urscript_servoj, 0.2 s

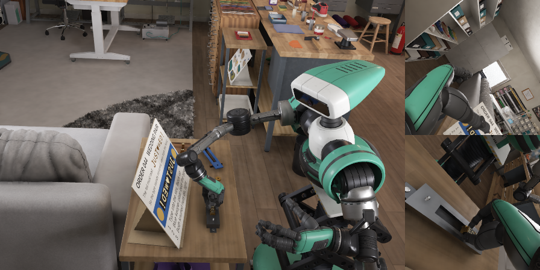R joints 92 6 -81 58 114 -100 -126, 493 62 39, 2 26 -97, -100 7 0, 3, tips 16 35 125, 16 60 126, 6 44 69, -10 41 61, -21 40 56. L joints 2 34 70 128 96 -63 71, 401 446 377, 65 -75 11, -76 -65 1, 96, tips 15 12 123, 21 -106 124, 4 -106 125, -13 -107 122, -28 -104 102. Torso joints 151. Base. Camera 678 1100 1029, -10 -84 -54, -99 9 6
servoj([1.6091, 0.0962, -1.4218, 1.0108, 1.9962, -1.7383, -2.2063]) # right
rq_move(248) # right
set_thumb([0.016, 0.035, 0.125]) # right
set_index([0.016, 0.060, 0.126]) # right
set_middle([0.006, 0.044, 0.069]) # right
set_ring([-0.010, 0.041, 0.061]) # right
set_little([-0.021, 0.040, 0.056]) # right
servoj([0.0348, 0.5944, 1.2268, 2.2370, 1.6735, -1.0935, 1.2346]) # left
rq_move(0) # left
set_thumb([0.015, 0.012, 0.123]) # left
set_index([0.021, -0.106, 0.124]) # left
set_middle([0.004, -0.106, 0.125]) # left
set_ring([-0.013, -0.107, 0.122]) # left
set_little([-0.028, -0.104, 0.102]) # left
set_torso([0.151])
set_base([0.000, 0.000, 0.0000])

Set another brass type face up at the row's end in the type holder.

servoj([1.6134, 0.1036, -1.4201, 1.0318, 1.9916, -1.7307, -2.1958]) # right
set_thumb([0.016, 0.034, 0.125]) # right
set_index([0.016, 0.061, 0.126]) # right
set_ring([-0.010, 0.041, 0.062]) # right
set_little([-0.021, 0.040, 0.057]) # right
